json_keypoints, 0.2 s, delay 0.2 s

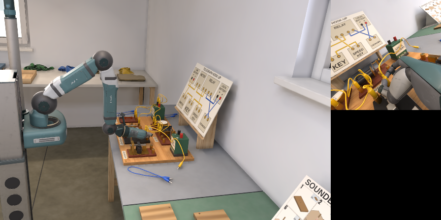R 594 -9 67, 77 53 -36, 55 -83 -3, 0, tips 20 36 105, 19 57 109, 7 45 62. Base. Camera 38 -1443 755, 39 86 -33, 92 -39 7
{"arm": {"points": [501.4, -72.5, 110.3, 588.0, -1.0, 66.9, 599.1, -17.6, 66.2], "thumb": [19.8, 36.2, 104.6], "index": [18.9, 56.6, 108.5], "middle": [6.6, 45.4, 62.2]}, "base": [0.0, 0.0, 0.000]}

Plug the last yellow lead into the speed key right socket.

{"arm": {"points": [500.2, -71.8, 106.5, 586.4, -0.5, 62.0, 597.5, -17.2, 61.1], "thumb": [21.0, 57.5, 91.3], "index": [23.7, 34.4, 90.6], "middle": [6.6, 45.4, 62.1]}}
